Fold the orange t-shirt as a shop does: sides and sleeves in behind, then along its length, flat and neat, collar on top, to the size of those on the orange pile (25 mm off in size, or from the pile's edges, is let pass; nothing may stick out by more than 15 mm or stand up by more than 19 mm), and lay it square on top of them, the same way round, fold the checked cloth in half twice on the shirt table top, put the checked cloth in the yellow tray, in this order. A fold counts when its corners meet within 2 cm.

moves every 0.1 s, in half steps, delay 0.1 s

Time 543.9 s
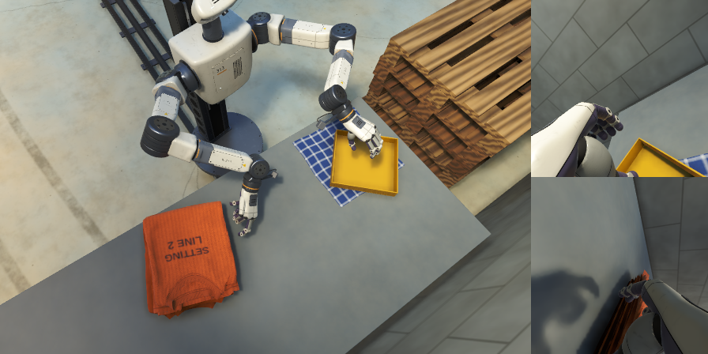C566 R482786333440577481535504406096t515488623i524606624m506606625r489540570l479539563e428709371 L593753385532591473430542558060t515491624i521416625m504416625r488415622l472413609e580731494

Rr499501503l500500503
Rr499501503
Rr499501503l500500503
Rr500501503l500501503
Rr500501503
Rr500501503l500501503
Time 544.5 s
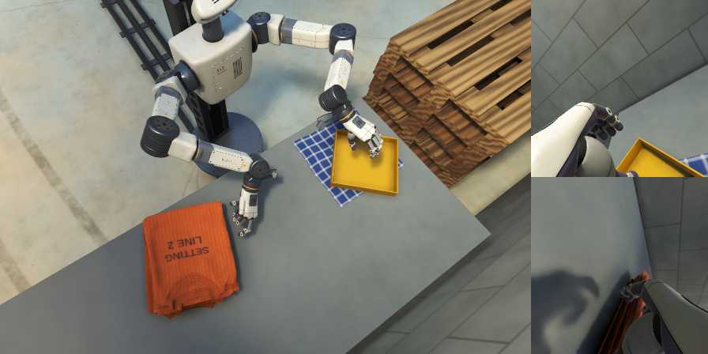C566 R482786333440577481535504406096t515488623i524606624m506606625r488541575l478539568e428709371 L593753385532591473430542558060t515491624i521416625m504416625r488415622l472413609e580731494

Rr500501503
hold
Ri499500500r500500505l500500502
Ri498500500m499500500r501507522l501502513
Ri497500500m498500500r501532541l499518533
Rr500550539l496545536
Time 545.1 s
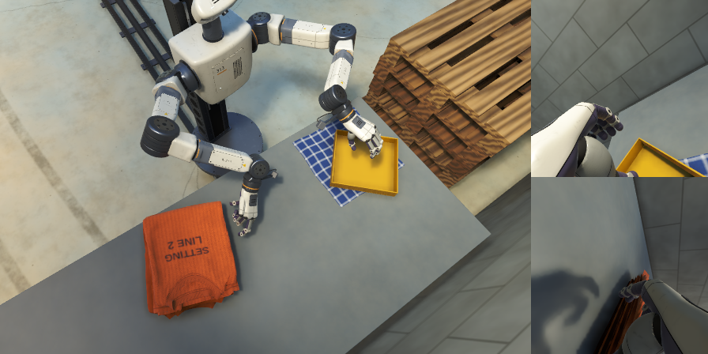C566 R482786333440577481535504406096t515488623i523606624m506606625r488542584l478540573e428709371 L593753385532591473430542558060t515491624i521416625m504416625r488415622l472413609e580731494

Rr499551522l493559519
Rr499531506l496544502
Rr499515499l499522494
Rr499510498l500507497
